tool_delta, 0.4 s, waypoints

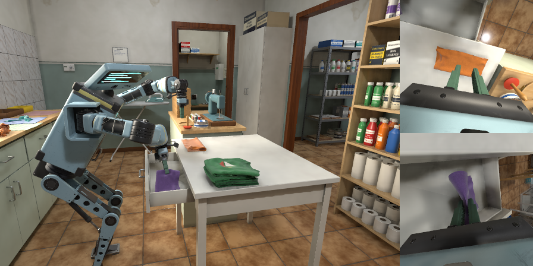R -173 502 1122, 27 81 -52, 19 -57 -80, 10. L -120 263 1496, 1 100 -1, -25 1 97, 27. Base. Camera 1291, 0 25 97, 100 -1 0

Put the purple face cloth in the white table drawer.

R500476499502499499497 L500500499 B500500500
